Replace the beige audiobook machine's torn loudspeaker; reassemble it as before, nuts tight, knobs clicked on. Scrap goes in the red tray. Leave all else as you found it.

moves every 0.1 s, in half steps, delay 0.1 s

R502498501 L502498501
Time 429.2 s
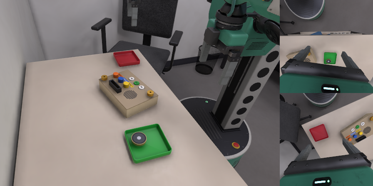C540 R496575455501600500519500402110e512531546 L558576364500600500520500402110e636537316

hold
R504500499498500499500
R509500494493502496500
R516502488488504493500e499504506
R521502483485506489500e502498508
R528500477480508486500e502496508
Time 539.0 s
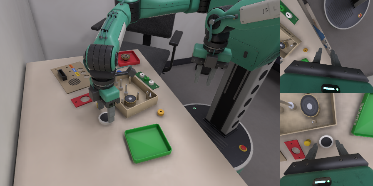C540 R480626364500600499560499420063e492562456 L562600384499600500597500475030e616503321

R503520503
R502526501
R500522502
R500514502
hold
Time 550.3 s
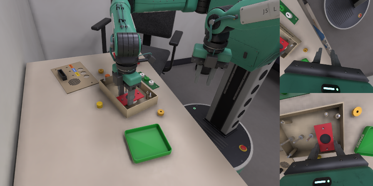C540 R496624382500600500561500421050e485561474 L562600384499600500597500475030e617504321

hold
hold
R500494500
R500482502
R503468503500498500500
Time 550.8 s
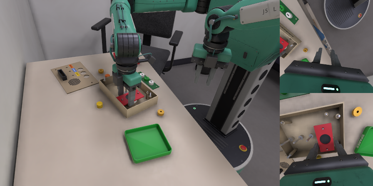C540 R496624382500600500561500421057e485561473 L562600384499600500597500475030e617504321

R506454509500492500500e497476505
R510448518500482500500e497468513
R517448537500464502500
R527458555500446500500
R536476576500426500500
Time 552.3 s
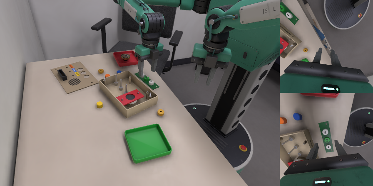C540 R516622426500600500581500559057e483560512 L562600384500600500597500475030e617504321

hold
R502498500500500500500
hold
R502500500500500500474
R502504500
R502510500
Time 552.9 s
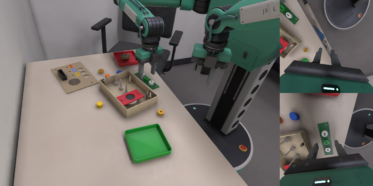C540 R516625426500600500580500560053e483561512 L562600384500600500597500475030e617504321

R502512500
R502514500
R502516500
R502514501
R502508501
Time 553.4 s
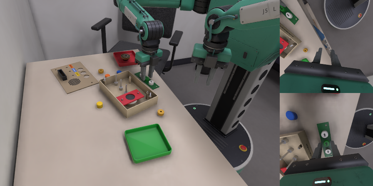C540 R516629426500600500580500560031e483563511 L562600384500600500597500475030e617504321

hold
hold
hold
R502498500500500500488
hold
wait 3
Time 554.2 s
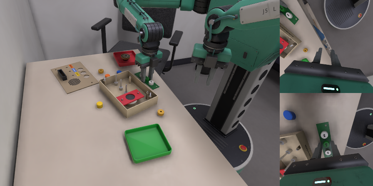C540 R516630426500600500580500560027e483564511 L562600384500600500597500475030e617504321

hold
R500492502
R500480500
R499458494
R497432486
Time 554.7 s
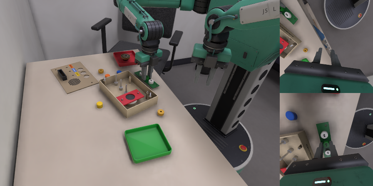C540 R516628426500600500580500560022e483563511 L562600384500600500597500475030e617504321

R486422466
R472430443
R464454424e497476433
R460478417500498500500e498482431
R465494428
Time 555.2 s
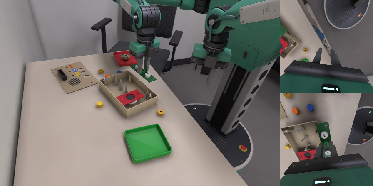C540 R510612413500600500580500560022e482556502 L562600384500600500597500475030e616504321

R476500450
R488502474
hold
hold
R502498500
hold
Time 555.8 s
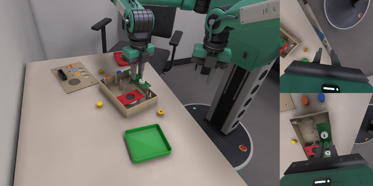C540 R505613403500600500580500560022e482555493 L562600384499600500597500475030e617504321

hold
hold
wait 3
R502508500
R502518500
R502528500
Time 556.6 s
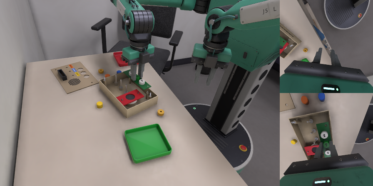C540 R505614403500600500580500560022e482555493 L562600384499600500597500475030e617504321

R502532500
R502528501
R502518501
R502506501
hold
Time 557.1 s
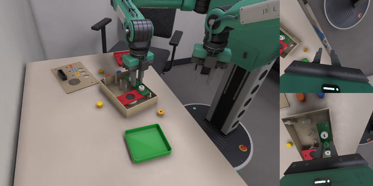C540 R505621403500600500580500560022e482559492 L562600384500600500597500475030e617504321

hold
R502500500500500500504
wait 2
R500498502
R500488502
R500474502
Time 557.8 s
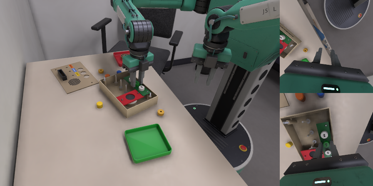C540 R505621403500600500580500560026e482560492 L562600384499600500597500475030e617504321

R497458503
R487446505
R465448508
R439462512e499482523
R410484519e499492531
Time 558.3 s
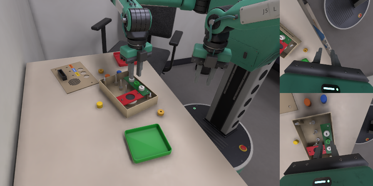C540 R502611404500600500580500560026e482555494 L562600384499600500597500475030e617504321

R389506524e500502533
R379522528e500510527
R377524527
R377522527
R377522527
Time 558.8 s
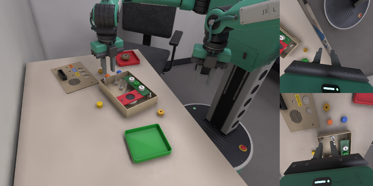C540 R473613410501600500580499560026e482555502 L562601384500600499597500475030e617505321

R377524527
R374522525e499508478
R378522524
R386520523
R408520520
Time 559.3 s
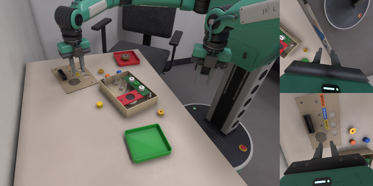C540 R441619417501600500580499560026e482558499 L562600384499600500597500475030e617504321

R435512513
R464504506
R488500501
R500498498
hold
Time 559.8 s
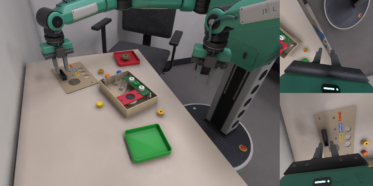C540 R425623420501600500580499560026e482561493 L562600384500600499597500475030e617504321

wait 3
R504496499
hold
R504496499
hold
hold
R502514500500500502508
R502528500
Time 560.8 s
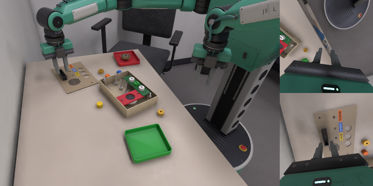C540 R426622419500600500580500560026e482561493 L562600384500600500597500475030e617504321

R502538501
R502532501
R502520501
hold
R502498500
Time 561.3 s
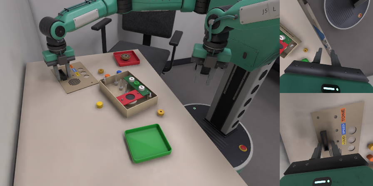C540 R426630420500600500580500560034e482565493 L562600384500600500597500475030e617504321

hold
R502498500500500500466
hold
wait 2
R502494501
R502482501
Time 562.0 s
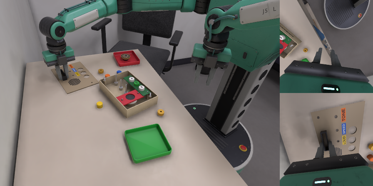C540 R426630419500600500580500560017e482565492 L562600384500600500597500475030e617504321

R506462501e500480500
R517434494e498464500
R534414486
R563418471
R587436459
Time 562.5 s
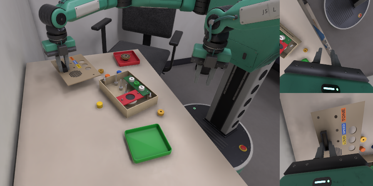C540 R430616417499600500580501560017e482558494 L562600384500600499597500475030e617505321

R606464451
R615486446e500494490
R619498445e502496481 Le493500497
R619500445e501498471
R619502445e502506467
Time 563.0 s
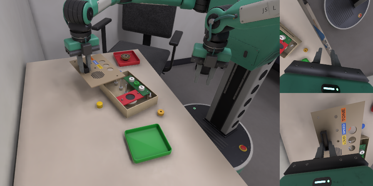C540 R458610404499600500580501560017e482554494 L562601384500600500597500475030e616503321

R616494444e504500456
R609498450e505502452
R595502457e506502455
R565506470
R536516485
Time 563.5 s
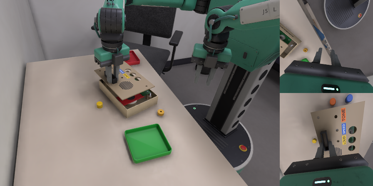C540 R484610391499600500580501560017e483554485 L562600384500600500597500475030e617504321

R515512494
R504504499
hold
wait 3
R499498502
hold
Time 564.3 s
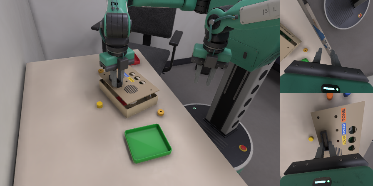C540 R487613390500600500580500560017e483555482 L562600384499600500597500475030e617504321

hold
hold
R502508501
R500518502
R500522502
R500520502
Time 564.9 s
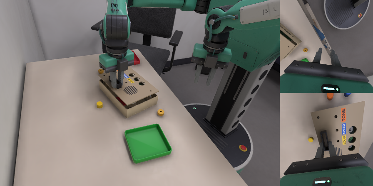C540 R487615390500600500580500560017e483556483 L562600384499600500597500475030e617504321

R502522501
R502518501
R502508501
R500502502
hold
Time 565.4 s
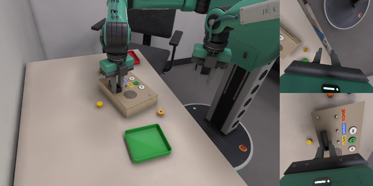C540 R487619390500600500580500560017e483559482 L562600384499600500597500475030e617504321

hold
R500498502
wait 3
R502498501500500500517 L502498501500500500504
hold
hold
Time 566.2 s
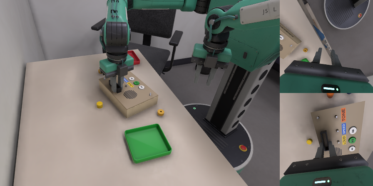C540 R487619390500600500580500560025e483559483 L562600384500600500597500475034e617504321

hold
R500494500 L500500500
R500484500 L496502499500498500500
R500468502 L487508497500496500500
R499452506500498500500 L478514495500494500500
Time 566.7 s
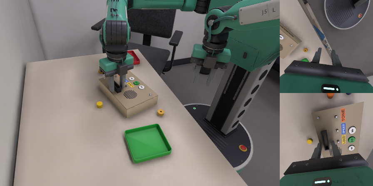C540 R487617390500600500580500560034e483558483 L561601384500600500597500476034e616505321

R494448518500492500500 L469522491500492500500
R482458539500482500500 L458530485500488500500
R469478563500472500500 L450536481500486500500
R457500586500462500500e494498579 L444538480500484500500
R450514600500456500500 L440540481500484500500
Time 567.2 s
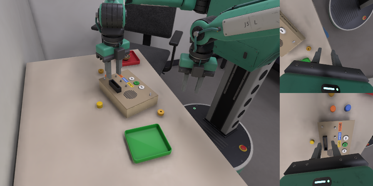C540 R482608400500600500570500572034e482554490 L551608380500600500599500485034e610509321

R449518606500452500500 L440540481498484500500e456528512
R449520606500452500500 L442540479499484502500e458528512
R448522605500452502500 L444536480500484502500e462530511
R453528595500456502500 L450534481500486502500
R464542574502464500500 L459530485500490500500
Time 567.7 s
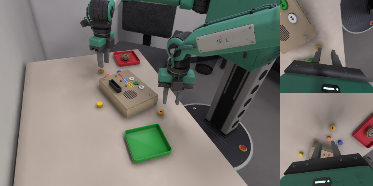C540 R468614427500600499534501594034e483556516 L535619375500600500600500500034e599517324

R475550551502476500500 L471520488500492500500
R488544527500488500500 L482514492500494502500
R498530509 L490506494
hold
R502502500500500502500
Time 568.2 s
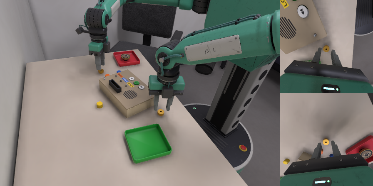C540 R463625436501600499520501598034e486561526 L528623373500600500600500505034e595522325

hold
hold
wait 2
R503496497
hold
hold
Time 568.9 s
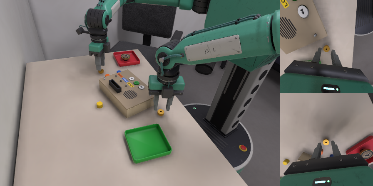C540 R463625436500600499519501598034e486561526 L528623373500600500600500505034e595522325

R504498499
hold
L502500500
R502508500 L502510500500498500500
R502520500 L502522500
R502528500e498506490 L502528500
R502526500 L502528500
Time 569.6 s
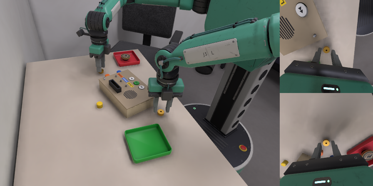C540 R463628436500600500520501598034e486562526 L528626373500600500600500506034e594523325

R502516500 L504520501
hold
hold
hold
R502498500500500500466 L502498500500500500466
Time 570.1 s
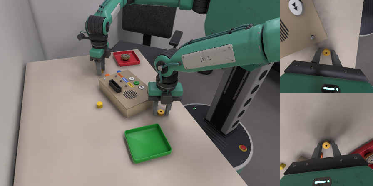C540 R463631436500600499519501598034e485563525 L529630373500600500600500506034e592525325

hold
hold
L502498500
R504492499 L502492500
R504480499500498500500 L502476500
R506460490500492500500 L499452504500496500500e506474507
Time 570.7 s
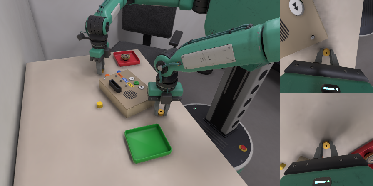C540 R463631436500600500519500598023e485563525 L528629373500600500600500506023e592525325

R512436471500478500500 L491422514500490500500e508458515
R520424444500462502500 L478406530500480500500e498454527
R528430417500442502500 L464410547500464500500
R532442402502432500500 L457430555500456500500
R531450402500432500500 L464458547500464500500
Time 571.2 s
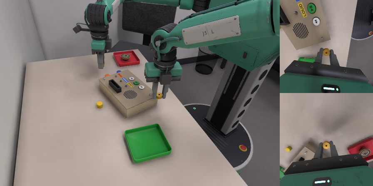C540 R467616425500600499493501600023e483558517 L524611379500600500598500521023e593515330

R529458415500440500500e494478415 L476480530500476500500
R523468439499458502500 L491492514
R515478466499476502500 L499496504500496502500
R506490488500490500500
R503496497 L502498500
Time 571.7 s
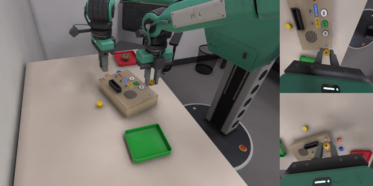C540 R472607407500600500450500587023e482553499 L518606386500600500592500539023e588512337

R502498500500500500500
hold
R502498501
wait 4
R502512500 L504504499
R502528500 L504510499
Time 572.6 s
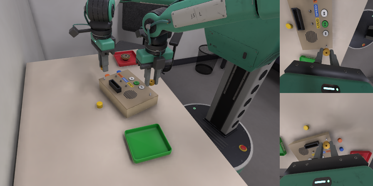C540 R472607406500600500449500586023e482553499 L518606386500600500592500539023e588512337

R502542500 L504514499
R502544500 L504514499
R504536501 L504518499e492506502
R504524501 L504524501
R502510500 L502528501
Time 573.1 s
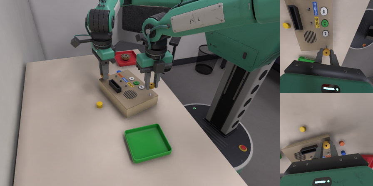C540 R472617406500600500449500586023e482558499 L518610385500600500592500539023e587514337

R502502500 L502532500
L501526498
L502518500
hold
L502502500
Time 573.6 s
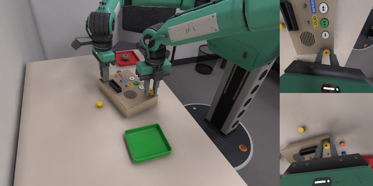C540 R473618406500600500449501586023e482559499 L518617386500600500592500539023e585517337

hold
hold
R502500500500550500500 L502498500500550500500
R502500500500600498500e499502496 L502500500500600500500e500530482
R502500500500622498500 L502500500500622500500
R502500500500624498500 L502500500500624500500e500534482
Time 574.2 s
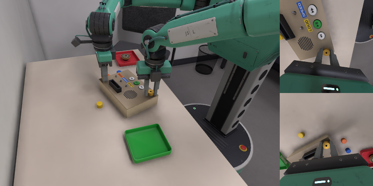C540 R473618406500600500480500598023e482559499 L518617386500600500600500506023e585520335

R502500500498624499500 L502500500500624500500
R501500498498624499500e499502496 L502500501500624500500e500534484
R501500498498626499500 L502500501500626500500
R501500498498626499500 L502500501500626500500e499530488
R502500500498624499500 L502500500502624500500
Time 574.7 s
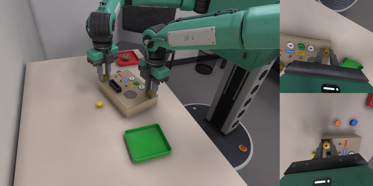C540 R472618406500600500579500561023e482559498 L518617386500600500549500413023e586528330

R502500500498624499500e500502498 L502500500500624500500e500526490
R502500500497624497500 L502500500500624500500
R502500500498624499500e500502498 L502500501500624500500e498524492
R502500500498626499500 L502500501500626500500
R502500500498626499500e500502498 L504500501500626500500e499522494
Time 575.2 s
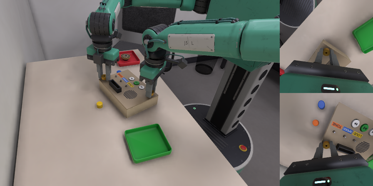C540 R472618406500600500590500456023e482559498 L518617386499600500444499417023e586534327

R502500500497626497500 L504500499500624500500
R502500500497624497500 L504500499500624498500e499520496
R502500500498624499500e500506502 L504500499500626498500
R502500500498624499500 L504500499500624500500
R502500500498626499500e500502500 L504500499500624500500e499518496
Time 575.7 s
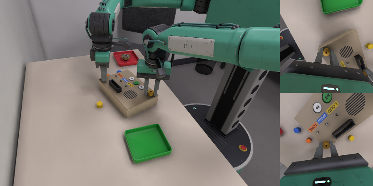C540 R472618406500600500499500400023e482560498 L518617386499600500401499515023e586539325

R502500500496626499500 L504500499500624498500
R502500500496624499500 L504500499500626498500e496516501
R502500500498616499500e500502500 L502500500500616500500
R502500500498576500500 L502500500500576500500
R502500500498530500500
